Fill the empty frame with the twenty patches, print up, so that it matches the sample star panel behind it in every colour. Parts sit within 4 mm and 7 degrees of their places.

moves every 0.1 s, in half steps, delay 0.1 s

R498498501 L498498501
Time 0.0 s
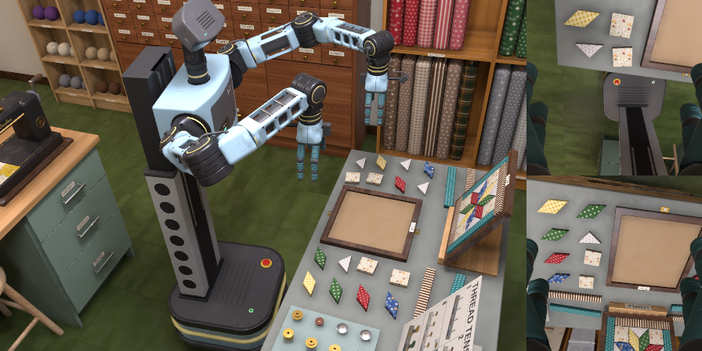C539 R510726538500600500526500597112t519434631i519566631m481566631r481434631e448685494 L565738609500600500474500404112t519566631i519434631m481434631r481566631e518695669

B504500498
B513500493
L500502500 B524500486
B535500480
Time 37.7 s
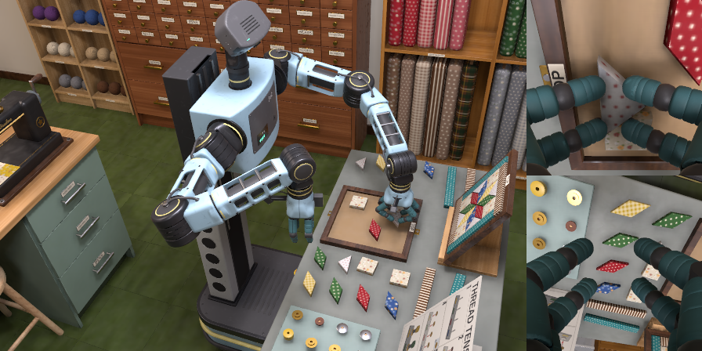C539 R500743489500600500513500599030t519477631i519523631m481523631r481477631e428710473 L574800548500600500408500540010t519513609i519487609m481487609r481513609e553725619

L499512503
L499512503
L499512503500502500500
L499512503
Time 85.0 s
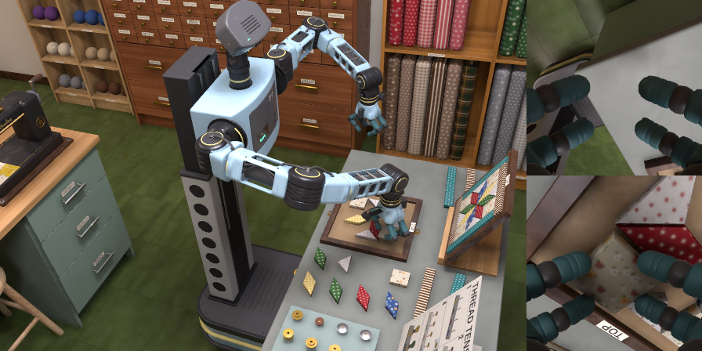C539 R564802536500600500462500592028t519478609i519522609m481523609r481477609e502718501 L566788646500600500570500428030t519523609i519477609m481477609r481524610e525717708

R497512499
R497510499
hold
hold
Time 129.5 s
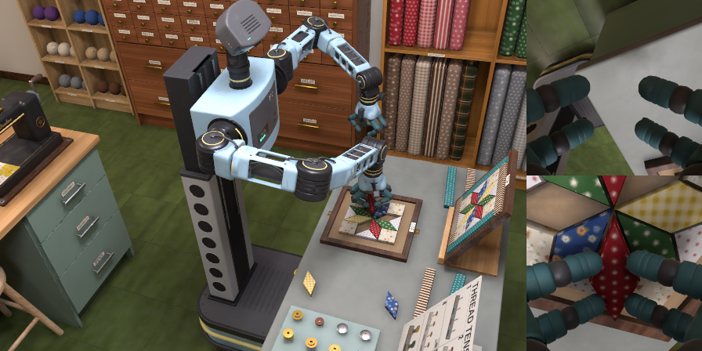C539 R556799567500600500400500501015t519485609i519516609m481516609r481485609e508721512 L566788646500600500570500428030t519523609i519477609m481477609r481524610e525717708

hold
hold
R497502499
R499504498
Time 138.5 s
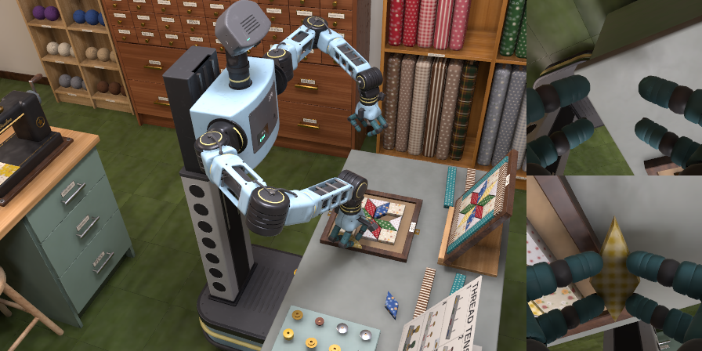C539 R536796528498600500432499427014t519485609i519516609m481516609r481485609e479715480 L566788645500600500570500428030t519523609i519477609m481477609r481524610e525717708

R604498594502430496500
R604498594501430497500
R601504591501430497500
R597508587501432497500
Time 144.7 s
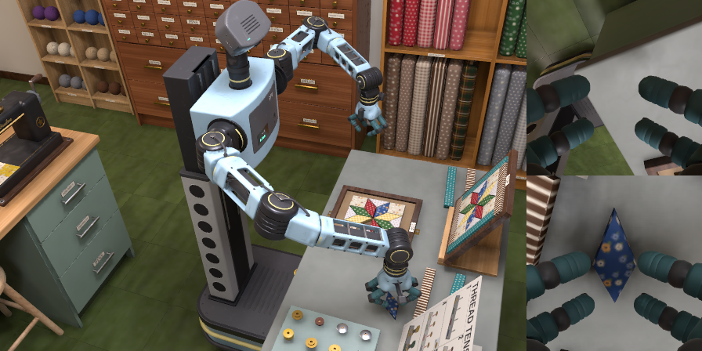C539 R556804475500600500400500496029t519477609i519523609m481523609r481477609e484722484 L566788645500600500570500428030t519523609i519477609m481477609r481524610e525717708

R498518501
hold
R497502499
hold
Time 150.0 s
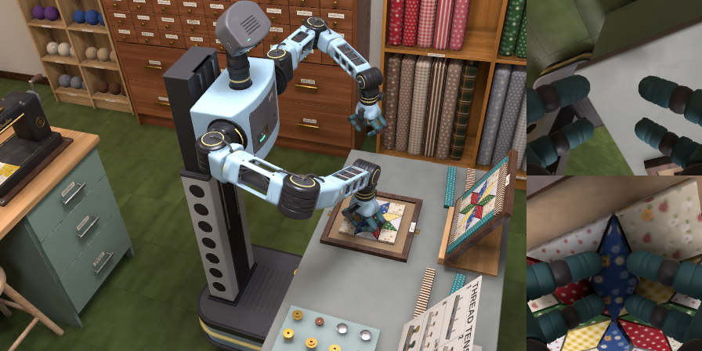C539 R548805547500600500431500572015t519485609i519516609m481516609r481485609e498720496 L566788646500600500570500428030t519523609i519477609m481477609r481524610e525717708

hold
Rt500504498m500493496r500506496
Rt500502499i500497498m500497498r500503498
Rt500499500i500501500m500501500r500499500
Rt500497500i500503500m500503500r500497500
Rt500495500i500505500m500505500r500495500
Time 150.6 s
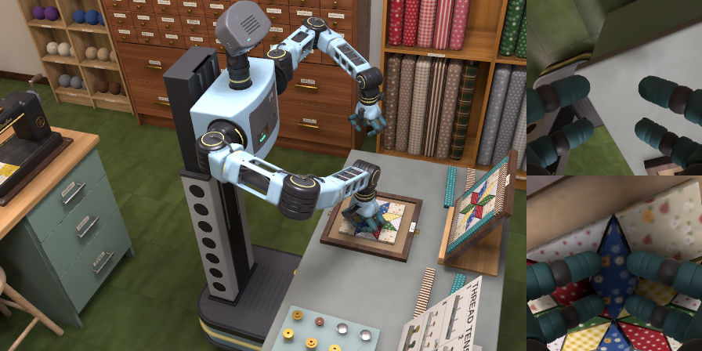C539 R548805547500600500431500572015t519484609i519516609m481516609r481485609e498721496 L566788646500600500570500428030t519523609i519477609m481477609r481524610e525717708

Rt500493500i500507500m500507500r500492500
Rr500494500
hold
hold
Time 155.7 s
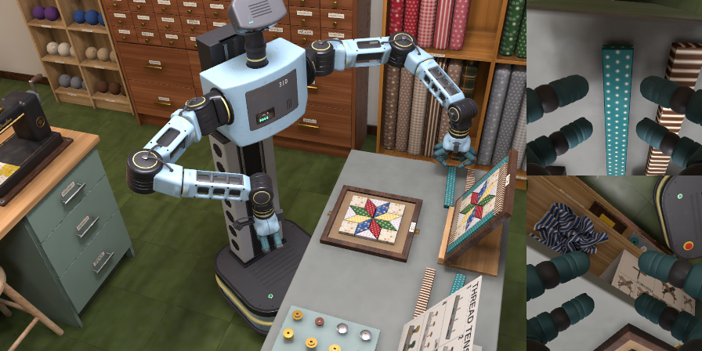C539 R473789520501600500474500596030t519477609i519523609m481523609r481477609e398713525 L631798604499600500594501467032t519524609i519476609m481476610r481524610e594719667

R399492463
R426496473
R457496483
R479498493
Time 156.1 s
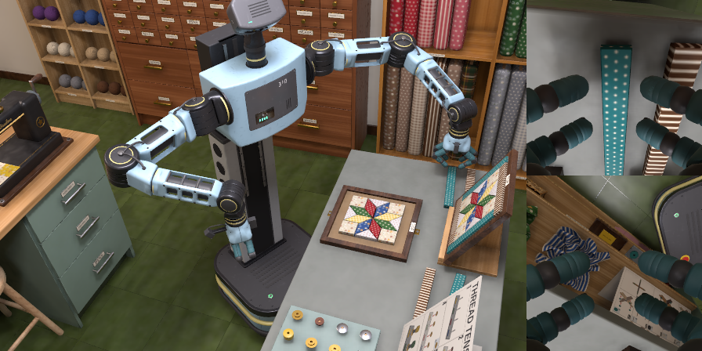C539 R455787514501600500474500596030t519477609i519523609m481523609r481477609e383716537 L631798604500600500594500467032t519524609i519476609m481476610r481524610e594720666

hold
hold
R497500501
hold
L495502493
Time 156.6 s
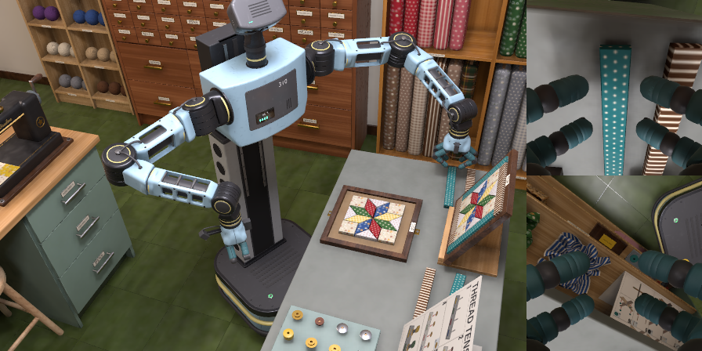C539 R452787513500600500474500596030t519477609i519523609m481523609r481477609e382716538 L631799604500600500594500467032t519524609i519476609m481476610r481524610e594720666

L491508479
L484516457
L478524436
L474528427e504512434
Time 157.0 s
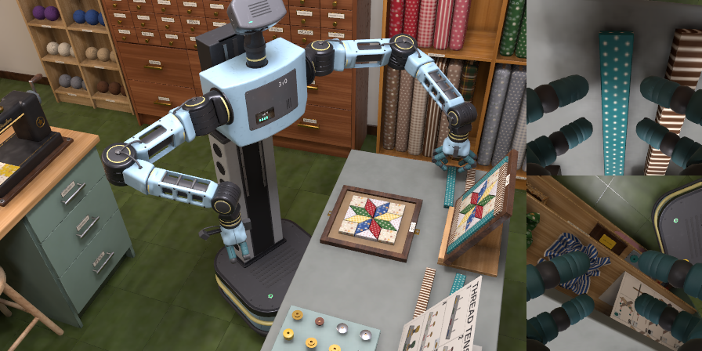C539 R452787513500600500474500596030t519477609i519523609m481523609r481477609e382716538 L630800600500600500594500467032t519524609i519476609m481476610r481524610e595720664

L475532429e501510430
L481530447
L489528469
L494524490
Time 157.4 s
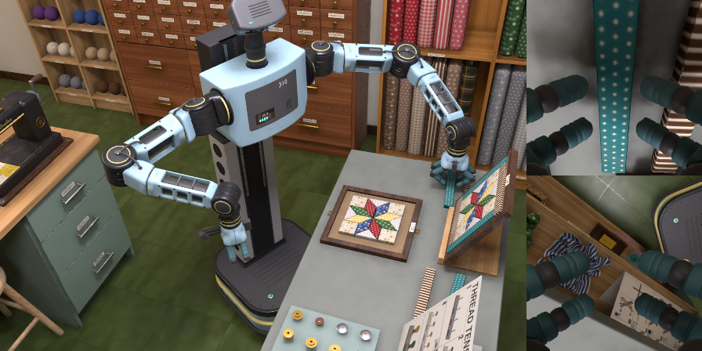C539 R452787513500600500474500596030t519477609i519523609m481523609r481477609e382717538 L626806589500600501595501467032t519524609i519476609m481476610r481524610e595722653

L498516499498500499500
L499506502
hold
hold
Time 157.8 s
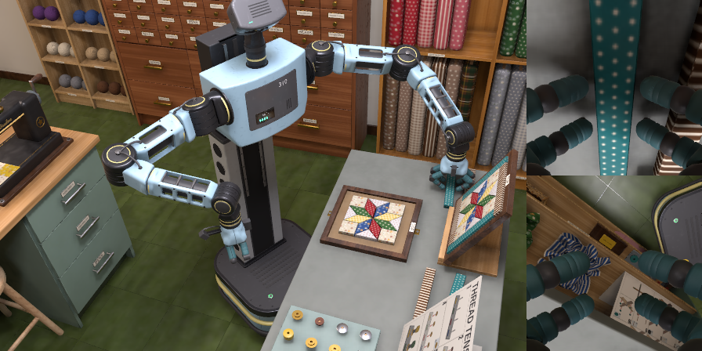C539 R452787513500600500474500596030t519477609i519523609m481523609r481477609e382717538 L626808588500600500594500467032t519524609i519476609m481476610r481524610e595723651

Lt500495500i500505500m500505500r500496500
hold
Lt500495500i500505500m500505500r500495500
Lt500495500i500505500m500505500r500494500
Lt500495500i500505500m500505500r500495500
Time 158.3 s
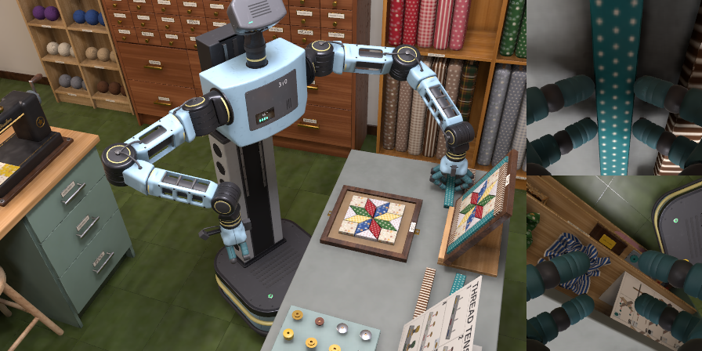C539 R452787513500600500474500596030t519477609i519523609m481523609r481477609e382717538 L626808588500600500594500467023t519519609i519480609m481480609r481521610e595723651

Lt500495500i500505500m500505500r500494500
Lt500500499i500501499m500501499r500499499
Lt500498498i500504497m500504497r500496497
L499500502
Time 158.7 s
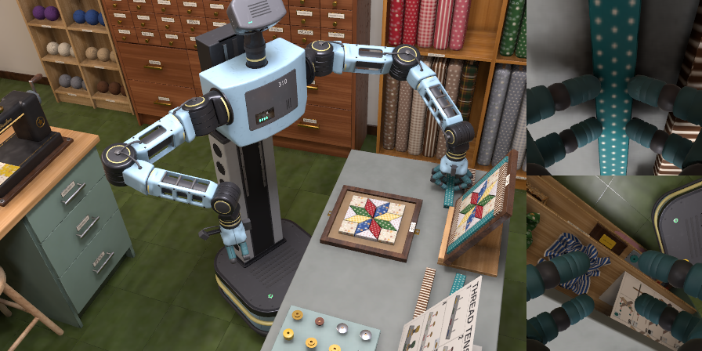C539 R452787513500600500474500596030t519477609i519523609m481523609r481477609e382717538 L626808588500600500594500467016t519516609i519484609m481484609r481516609e595723651

L499488502t500497499i500504498m500505498r500496498
L497472501500502500500m500505498r500496498
L488450498500510500500t500496498i500505497m500505497r500495497
L473438495500522500500i500506497m500506497r500494497
L447442492500542500500t500495497i500507496m500507496r500494496
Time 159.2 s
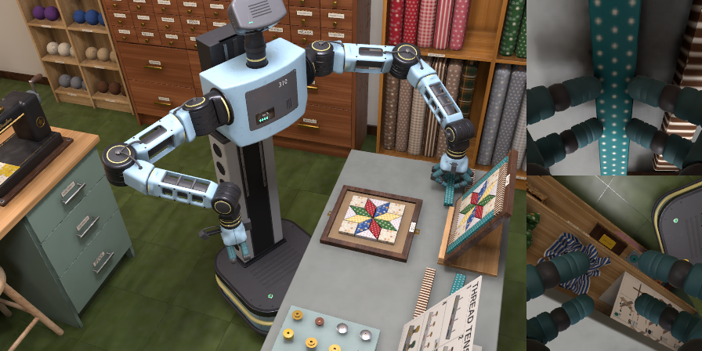C539 R452787513500600500474500596030t519477609i519523609m481523609r481477609e382717538 L625805588500600500594500466016t519516609i519484609m481484609r481516609e595722653

L425454487500562500500
L408472482500576500500i500508495m500508495r500492496
L399486481500584500500
L395494479501588503500t500494496i500509494m500509494r500491494
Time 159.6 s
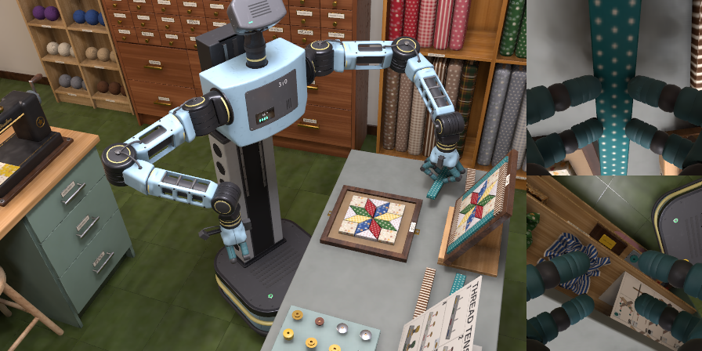C539 R452787513500600500474500596030t519477609i519523609m481523609r481477609e382717538 L615797586501600500579499439016t519516609i519484609m481484609r481516609e595719656

L393498478501588503500
L393498478501588503500
L392500480499588502500e500496475
L392500480499588502500t500493496i500510494m500510494r500490494e500492470
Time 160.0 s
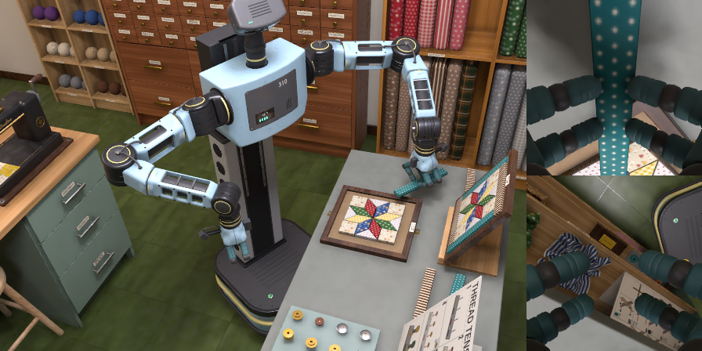C539 R452787513500600500474500596030t519477609i519523609m481523609r481477609e382717538 L597796582500600500540500408016t519516609i519484609m481484609r481516609e595718655

L394500481500588500500e498498465
L398504483500584500500e498502462
L407508483500578500500e496502457
L427518488501560503500e496504461
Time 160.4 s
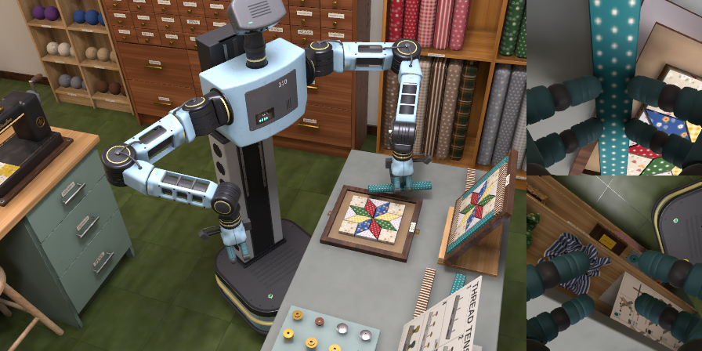C539 R452787513500600500474500596030t519477609i519523609m481523609r481477609e382717538 L580796579501600500490500400016t519516609i519484609m481484610r481516609e595718650

L450522491501542503500e496512470
L472516496499522502500e497512485
Le498508495
hold
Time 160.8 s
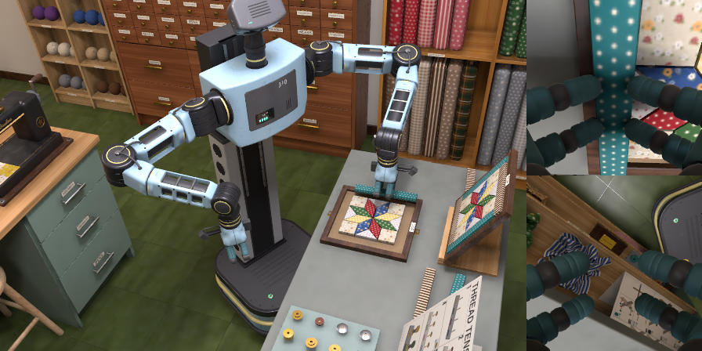C539 R452787513500600500474500596030t519477609i519523609m481523609r481477609e382717538 L570799577500600500462500408016t519516609i519484609m481484610r481516609e594719645

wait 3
L501500503
Li500510493m500511492r500491494
L503500504
hold
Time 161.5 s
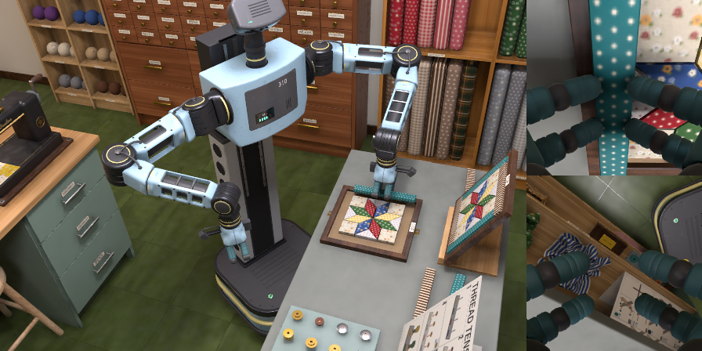C539 R452787513500600500474500596030t519477609i519523609m481523609r481477609e382716538 L569800577500600500461500408016t519516609i519484609m481484610r481516609e594720645

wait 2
L499500502
L499502502
L499506502500502500500
L499510502
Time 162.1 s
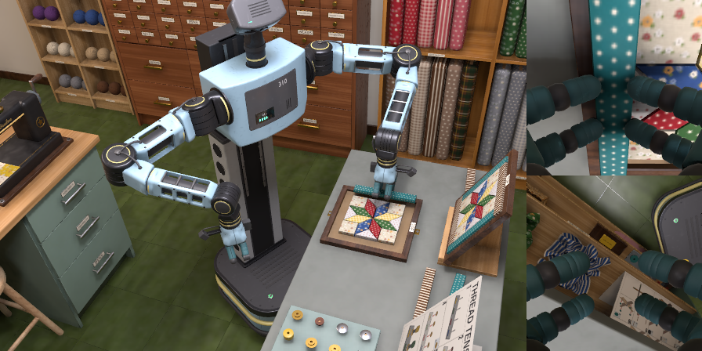C539 R452787513500600500474500596030t519477609i519523609m481523609r481477609e382716538 L569800577500600500461500408016t519516609i519484609m481484610r481516609e594720645

L497512501
L497512501
L499510502
L499510502
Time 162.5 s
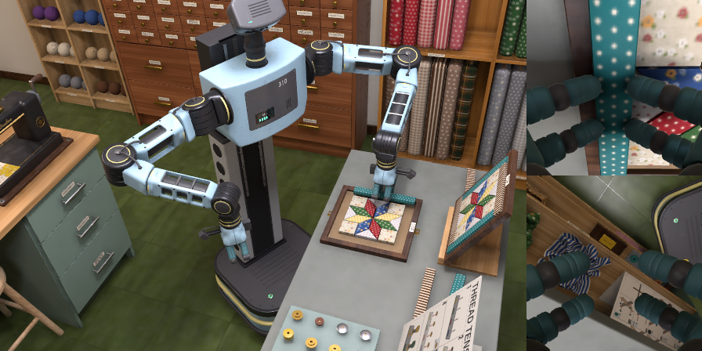C539 R452787513500600500474500596030t519477609i519523609m481523609r481477609e382716538 L569802577500600500460500408016t519516609i519484609m481484610r481516609e594720644

L499512502
L501512503
L502510501
hold
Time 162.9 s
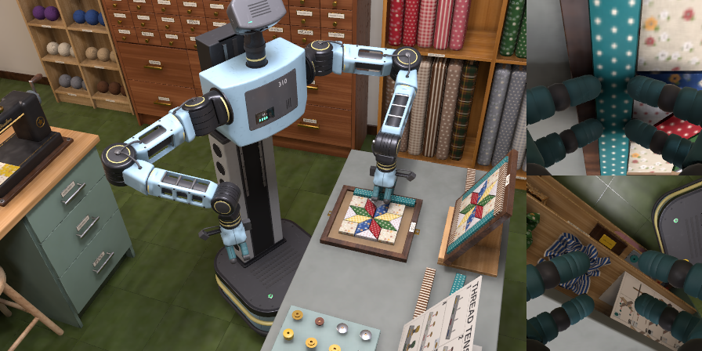C539 R452787513500600500474500596030t519477609i519523609m481523609r481477609e382716538 L569804577500600500460500408016t519516609i519484609m481484610r481516609e594721644

hold
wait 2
Lt500497498i500506497m500506497r500495498
Lt500500501i500500501m500500501r500500501
Lt500502500i500498500m500498500r500502500
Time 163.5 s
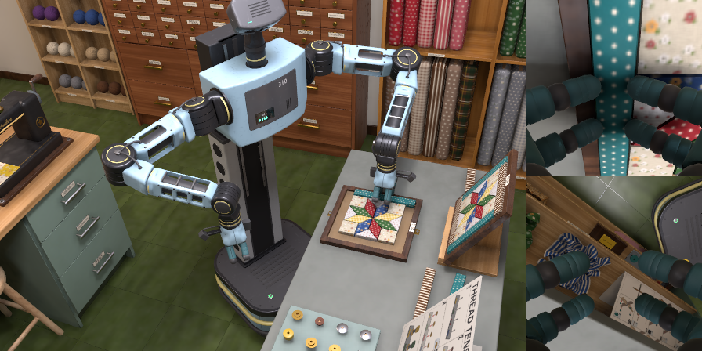C539 R452787513500600500474500596030t519477609i519523609m481523609r481477609e382716538 L569805577500600500460500408016t519516609i519484609m481484610r481516609e594722644

Lt500505500i500495500m500495500r500505500
Lt500508500i500492500m500491500r500508500
Lm500493500r500507500
hold
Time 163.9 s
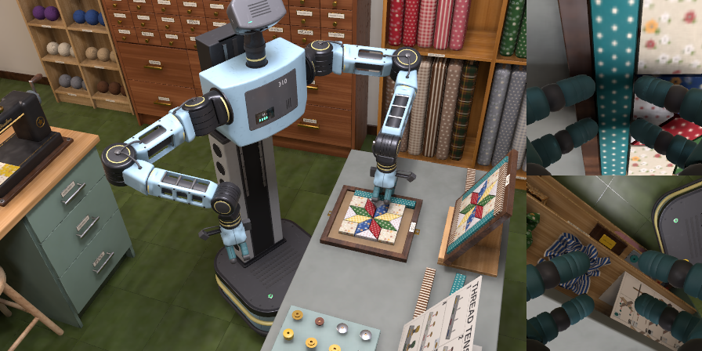C539 R452787513500600500474500596030t519477609i519523609m481523609r481477609e382716538 L569805577500600500460500408027t519522609i519479610m481478610r481521610e594722644

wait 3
L499498502
L499496502
L499488502
L501474503
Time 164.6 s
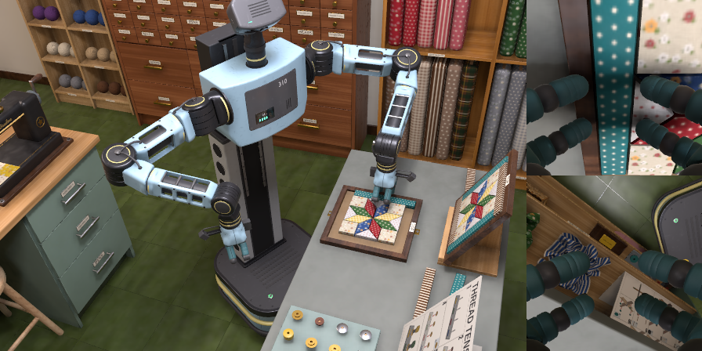C539 R452787513500600500474500596030t519477609i519523609m481523609r481477609e382716538 L569804577500600500460500408032t519524609i519476610m481476610r481524610e594722644

L514462508500492500500
L535458515500478500500
L567462523500460500500
L596474532500440500500
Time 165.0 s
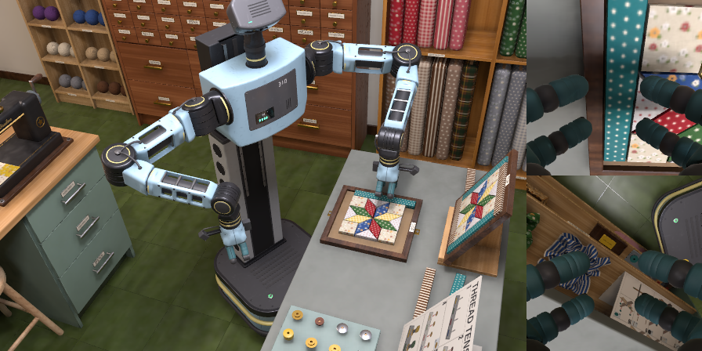C539 R452788513500600500474500596030t519477609i519523609m481523609r481477609e382716538 L573799578500600499467500406032t519524609i519476610m481476610r481524610e594720646

L618484539502428501500
L629492543500420500500e502490551
L633496545500418500500
L634498546501418498500
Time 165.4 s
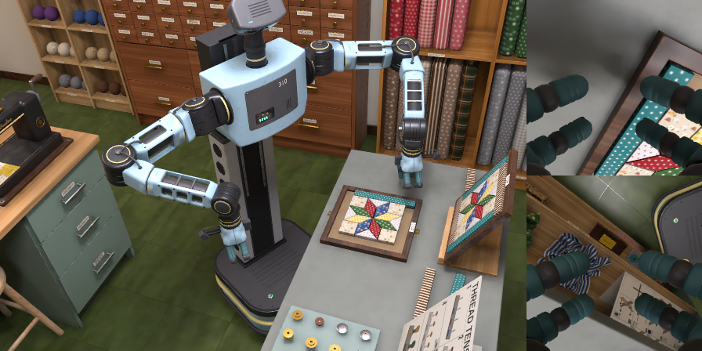C539 R452787513500600500474500596030t519477609i519523609m481523609r481477609e382716538 L592796584499600500507500400032t519524609i519476610m481476610r481524610e595718656

L634498546501418498500
L634500546501418498500
L635500544501418498500
L634498543501418498500
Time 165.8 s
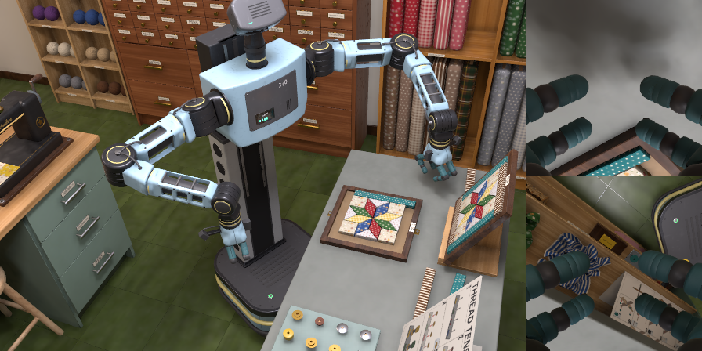C539 R452787513500600500474500596030t519477609i519523609m481523609r481477609e382717539 L615796591499600500552500415032t519524609i519476610m481476610r481524610e595718661

L631500544501420498500
L627502542499422497500
L611506538500432496500
L585514528502448496500
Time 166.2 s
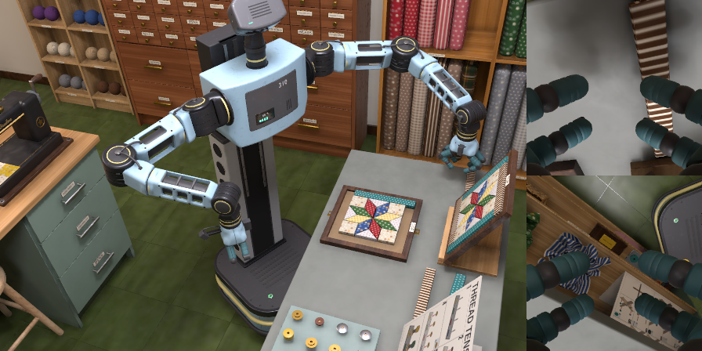C539 R452787513500600500474500596030t519477609i519523609m481523609r481477609e382717539 L637796597499600500585501447032t519524609i519476610m481476610r481524610e595719658

L552512517502466496500
L525510509
hold
L502500501499498497500
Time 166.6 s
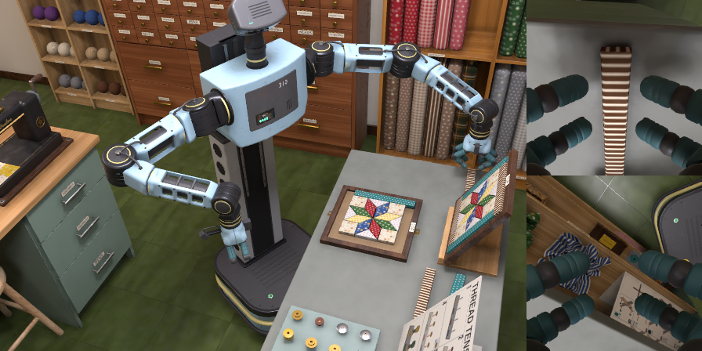C539 R452787513500600500474500596030t519477609i519523609m481523609r481477609e382717539 L646798600499600500594501465032t519524609i519476610m481476610r481524610e595722653

hold
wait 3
L497498501
L496498500
hold
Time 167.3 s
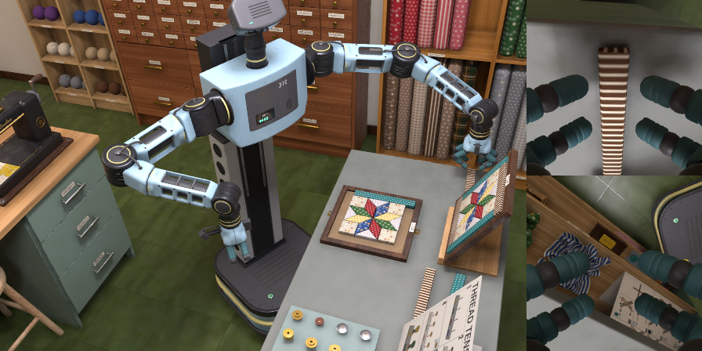C539 R452787513500600500474500596030t519477609i519523609m481523609r481477609e382717539 L646798600500600500594500465032t519524609i519476610m481476610r481524610e595722653

hold
hold
L492506485
L486512467
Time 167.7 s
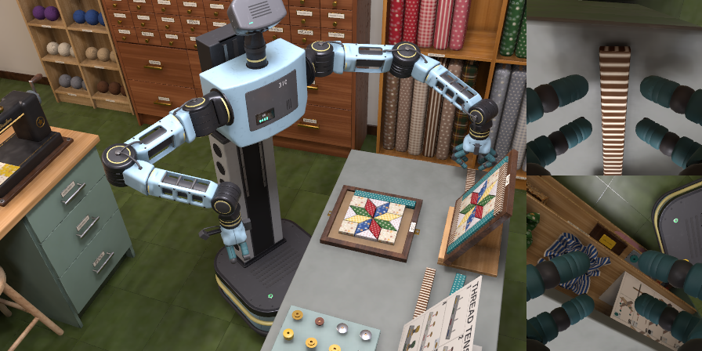C539 R452787513500600500474500596030t519477609i519523609m481523609r481477609e382717539 L646798600500600500594500465032t519524609i519476610m481476610r481524610e595722653

L479522443
L473528428
L471532427500502500500
L474532436
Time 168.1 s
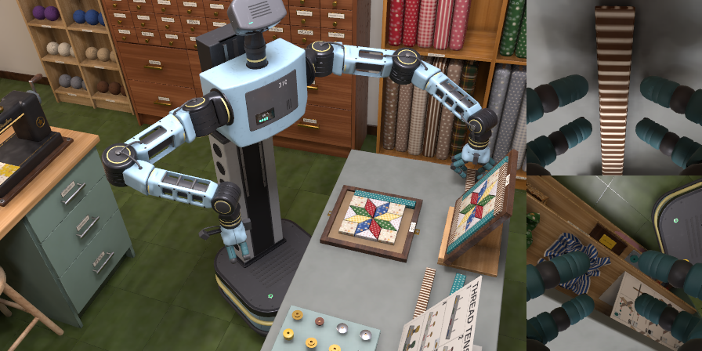C539 R452787513500600500474500596030t519477609i519523609m481523609r481477609e382717538 L643802590500600500594500465032t519524609i519476610m481476610r481524610e594724646

L482532458
L489528478
L497520494
hold
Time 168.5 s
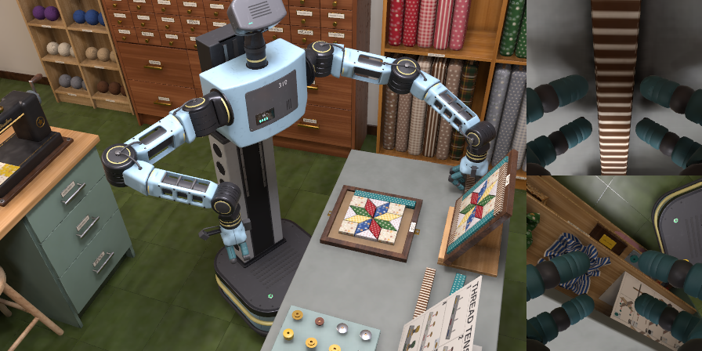C539 R452787513500600500474500596030t519477609i519523609m481523609r481477609e381717539 L640808583500600500594500465032t519524609i519476610m481476610r481524610e592727638

L499502502
hold
hold
Lt500495499i500504499m500503499r500496499
hold
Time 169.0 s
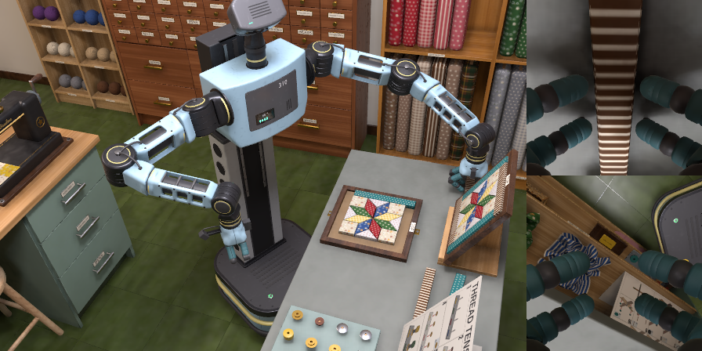C539 R452787513500600500474500596030t519477609i519523609m481523609r481477609e381717539 L640809583500600500594500465032t519524609i519476610m481476610r481524610e591728637

Lt500495499i500506499m500505499r500495499
Lt500495500i500505500m500505500r500495500
Lt500495500i500505500m500505500r500495500
Li500505500m500505500r500495500
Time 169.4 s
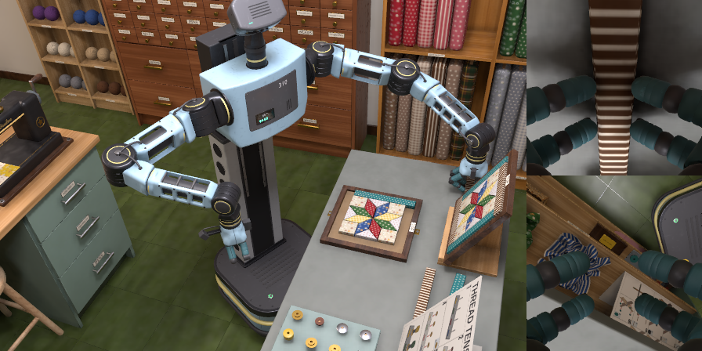C539 R452787513500600500474500596030t519477609i519523609m481523609r481477609e381717539 L640808583500600500594500465020t519518609i519481609m481480609r481519609e591728637

Lt500501500i500500499m500505500r500495500
Lt500499500i500501500m500501500r500499500
Lt500497498i500504497m500503497r500497497
Lm500504497
L499498502i500505498r500496498
L499486502
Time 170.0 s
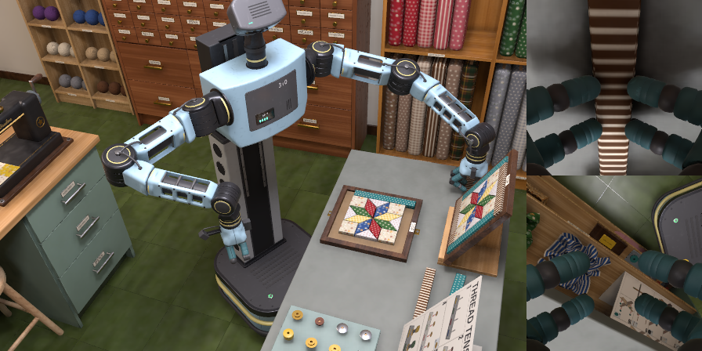C539 R452787513500600500474500596030t519477609i519523609m481523609r481477609e382717539 L640808583500600500594500465016t519516609i519483609m481483609r481516608e591728637

L496472503t500497499i500505498m500504498r500495498
L488452509t500496498i500506497m500505497e513466527
L474440518i500507496m500506497r500494497
L451442535
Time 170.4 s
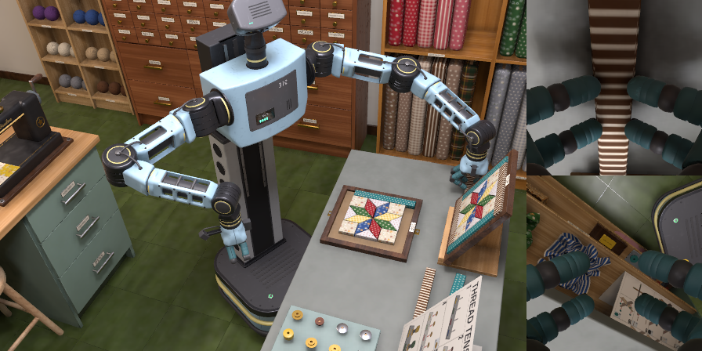C539 R452787513500600500474500596030t519477609i519523609m481523609r481477609e382717539 L639805583500600500594500465016t519516609i519483609m481483609r481516609e592726639

L430454549t500495497i500508495m500507496r500493496
L412472561
L401484565501502503500t500494496i500509494m500508495r500492495
L398494558
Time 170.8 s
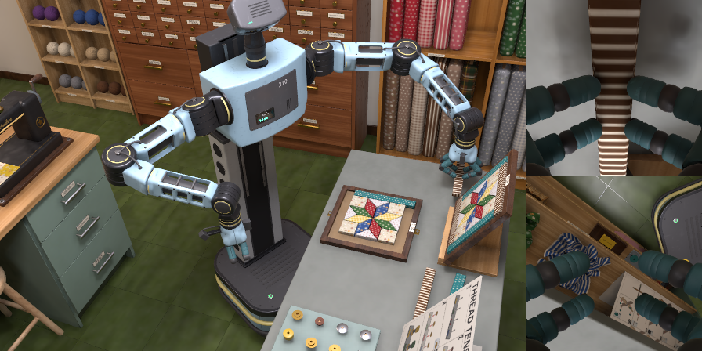C539 R452787513500600500474500596030t519477609i519523609m481523609r481477609e382717538 L630797590502600500594498465016t519516609i519484609m481484609r481516609e595719655

L398496545t500493496i500510493m500509494r500491494
L404498521
L408498498500502504500
L415500468
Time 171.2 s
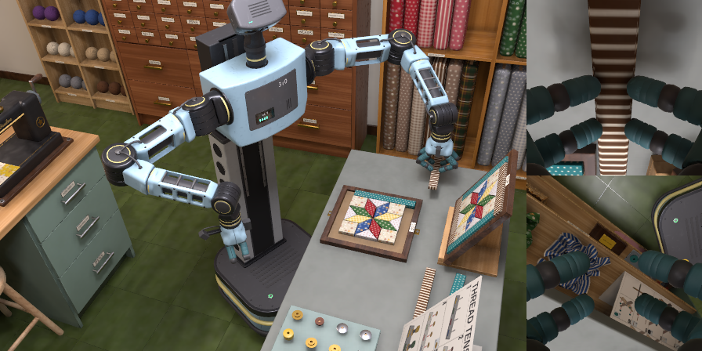C539 R452787513500600500474500596030t519477609i519523609m481523609r481477609e382717538 L614796598501600500593499464016t519516609i519484609m481484609r481516609e594717668

L421500444e509496450
L430500419
L439498403500502500500
L444498394
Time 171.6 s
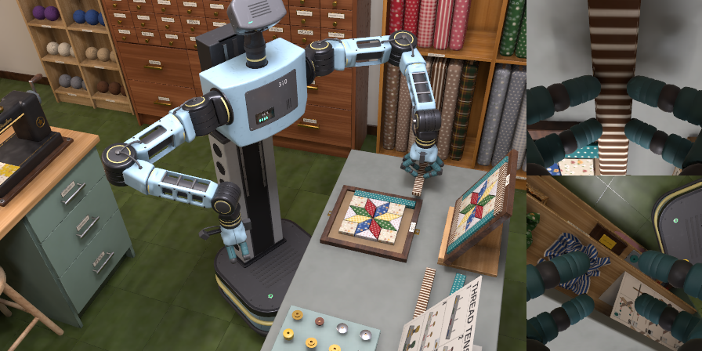C539 R452787513500600500474500596030t519477609i519523609m481523609r481477609e382717538 L601796590500600500593500463016t519516609i519484609m481484609r481516609e595717663

L446498389
L447498387
L447498387498502499500
L447498387
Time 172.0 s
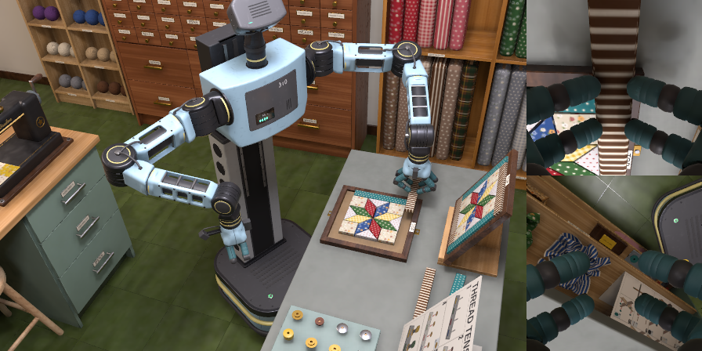C539 R452787513500600500474500596030t519477609i519523609m481523609r481477609e382717538 L591796572500600501593500462016t519516609i519484609m481484609r481516609e594718645

L447500387
L450504391497502501500
L454510400
L466516425
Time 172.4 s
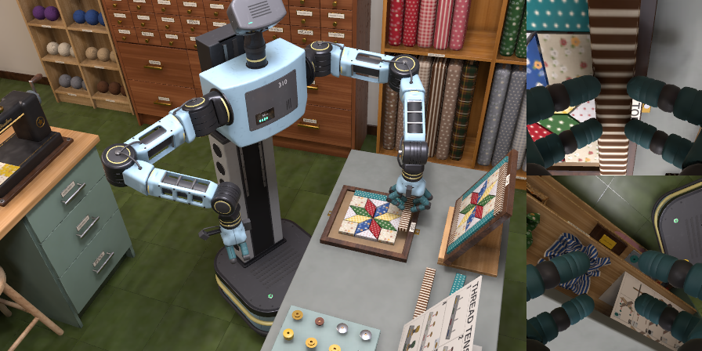C539 R452787513500600500474500596030t519477609i519523609m481523609r481477609e382717538 L583796553500600501592500462016t519516609i519484609m481484609r481516609e588720626

L477520451
L488514475
hold
hold
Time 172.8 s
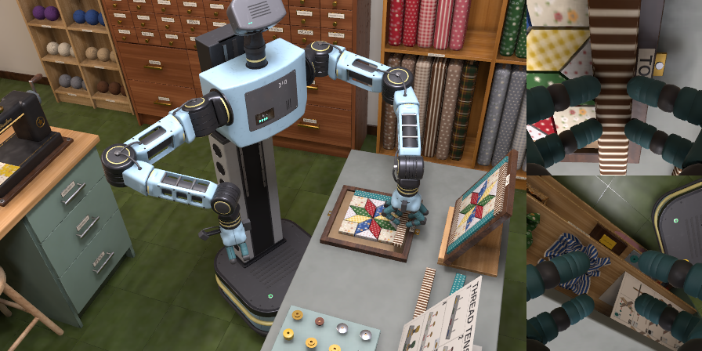C539 R452788513500600500474500596030t519477609i519523609m481523609r481477609e382717539 L578799543499600501592501461016t519516609i519484609m481484609r481516609e582723616

Lt500493495i500511492m500509495
L501500503
hold
hold
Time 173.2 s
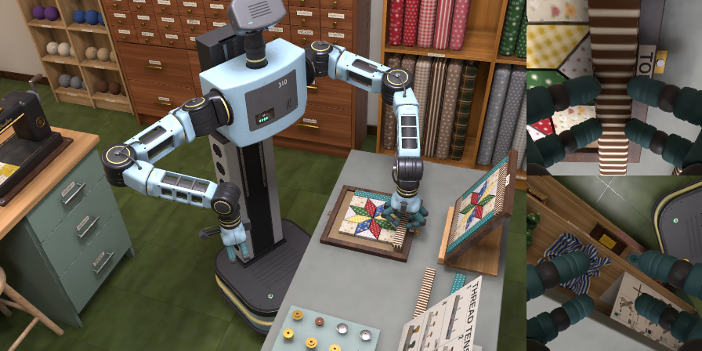C539 R452788513500600500474500596030t519477609i519523609m481523609r481477609e381717539 L577800542500600500592500461016t519516609i519484609m481484609r481516609e582723616

hold
L502498505
hold
hold
L501500503
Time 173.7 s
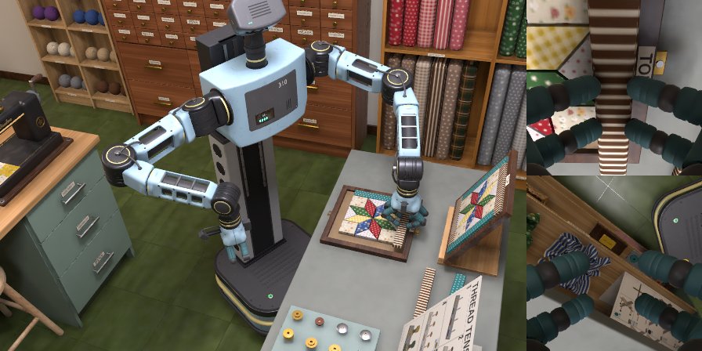C539 R452788513500600500474500596030t519477609i519523609m481523609r481477609e382717539 L578800542500600500592500461016t519516609i519484609m481484609r481516609e582723616

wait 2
L501498503
L501500503
L501502503
L501508503
L501510503
